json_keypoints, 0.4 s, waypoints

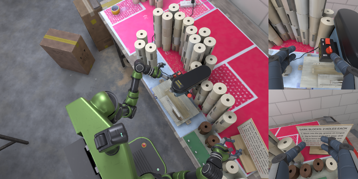R 583 -270 1144, 89 -16 -43, -18 -98 0, 39, tips 0 -28 146, 12 28 147, -12 28 147. L 565 368 1058, 79 -2 -62, -2 -100 0, 92, tips 0 55 146, 12 -54 147, -12 -54 147. Base. Camera 153 -191 2319, 10 41 -91, 86 -49 -13
{"right": {"points": [476.7, -250.7, 1195.9, 588.5, -240.5, 1144.3, 578.2, -298.6, 1144.2], "thumb": [0.0, -28.5, 145.5], "index": [11.5, 27.7, 146.9], "middle": [-11.5, 27.7, 146.9]}, "left": {"points": [470.1, 369.5, 1131.7, 563.4, 311.6, 1057.6, 565.6, 423.7, 1057.5], "thumb": [0.0, 55.1, 145.6], "index": [11.5, -54.1, 146.7], "middle": [-11.5, -54.1, 146.7]}, "base": [0.0, 0.0, 0.000]}

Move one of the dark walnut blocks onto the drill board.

{"right": {"points": [476.9, -250.6, 1195.7, 588.8, -240.3, 1144.0, 578.3, -298.8, 1144.0], "thumb": [0.0, -28.7, 145.6], "index": [11.5, 27.6, 147.1], "middle": [-11.5, 27.6, 147.1]}, "left": {"points": [375.4, 344.2, 1071.7, 472.4, 278.8, 1009.8, 483.4, 390.1, 1010.5], "thumb": [0.0, 54.7, 145.3], "index": [11.5, -54.4, 146.3], "middle": [-11.5, -54.4, 146.3]}}
